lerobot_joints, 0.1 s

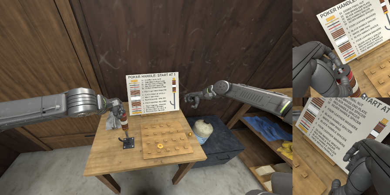R joints 110 78 -120 93 119 -43 -7, 523 -370 202, -8 33 -94, 97 26 1, 26, tips 13 13 90, 13 66 91, 5 37 62, -9 34 56, -18 33 50. L joints 100 43 -93 127 63 -64 92, 463 26 281, -3 -36 -93, -99 13 -2, 12, tips 15 -22 90, 15 -56 91, 5 -37 53, -8 -36 47, -18 -35 43. Torso joints 719. Base. Camera 138 -19 621, 76 -16 -62, -21 -98 0
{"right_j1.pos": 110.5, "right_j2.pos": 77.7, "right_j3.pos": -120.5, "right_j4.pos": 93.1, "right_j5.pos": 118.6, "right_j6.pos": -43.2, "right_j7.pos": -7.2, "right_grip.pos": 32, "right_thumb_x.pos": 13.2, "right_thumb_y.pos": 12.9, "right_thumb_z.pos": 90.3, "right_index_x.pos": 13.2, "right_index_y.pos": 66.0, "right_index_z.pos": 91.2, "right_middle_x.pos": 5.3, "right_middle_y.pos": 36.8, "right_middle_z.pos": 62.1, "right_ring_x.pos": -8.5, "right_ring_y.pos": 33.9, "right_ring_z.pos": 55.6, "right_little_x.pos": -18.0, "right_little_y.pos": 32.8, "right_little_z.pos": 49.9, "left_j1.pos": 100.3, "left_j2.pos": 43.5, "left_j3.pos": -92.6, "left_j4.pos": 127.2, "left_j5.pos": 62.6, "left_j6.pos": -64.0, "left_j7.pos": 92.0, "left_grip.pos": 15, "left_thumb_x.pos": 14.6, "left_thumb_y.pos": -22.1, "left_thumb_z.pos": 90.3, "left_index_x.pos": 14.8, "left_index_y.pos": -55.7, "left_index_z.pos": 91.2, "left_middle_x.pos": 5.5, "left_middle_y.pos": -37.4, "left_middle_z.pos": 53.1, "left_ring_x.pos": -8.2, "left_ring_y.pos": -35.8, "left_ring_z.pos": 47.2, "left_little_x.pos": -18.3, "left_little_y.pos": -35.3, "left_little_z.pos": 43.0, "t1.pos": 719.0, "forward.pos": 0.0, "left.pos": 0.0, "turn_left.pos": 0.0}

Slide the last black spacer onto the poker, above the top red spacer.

{"right_j1.pos": 110.4, "right_j2.pos": 77.7, "right_j3.pos": -120.5, "right_j4.pos": 93.1, "right_j5.pos": 118.6, "right_j6.pos": -43.1, "right_j7.pos": -7.2, "right_grip.pos": 32, "right_thumb_x.pos": 13.1, "right_thumb_y.pos": 12.9, "right_thumb_z.pos": 90.3, "right_index_x.pos": 13.5, "right_index_y.pos": 66.3, "right_index_z.pos": 91.2, "right_middle_x.pos": 5.4, "right_middle_y.pos": 36.2, "right_middle_z.pos": 61.7, "right_ring_x.pos": -8.5, "right_ring_y.pos": 33.9, "right_ring_z.pos": 55.6, "right_little_x.pos": -17.9, "right_little_y.pos": 32.9, "right_little_z.pos": 50.5, "left_j1.pos": 99.8, "left_j2.pos": 43.6, "left_j3.pos": -93.7, "left_j4.pos": 127.6, "left_j5.pos": 61.0, "left_j6.pos": -63.3, "left_j7.pos": 92.9, "left_grip.pos": 0, "left_thumb_x.pos": 15.0, "left_thumb_y.pos": -26.1, "left_thumb_z.pos": 88.7, "left_index_x.pos": 15.7, "left_index_y.pos": -49.6, "left_index_z.pos": 88.6, "left_middle_x.pos": 5.5, "left_middle_y.pos": -37.5, "left_middle_z.pos": 53.1, "left_ring_x.pos": -8.3, "left_ring_y.pos": -35.1, "left_ring_z.pos": 46.9, "left_little_x.pos": -18.1, "left_little_y.pos": -35.3, "left_little_z.pos": 43.0, "t1.pos": 719.3, "forward.pos": 0.0, "left.pos": 0.2, "turn_left.pos": 0.0}
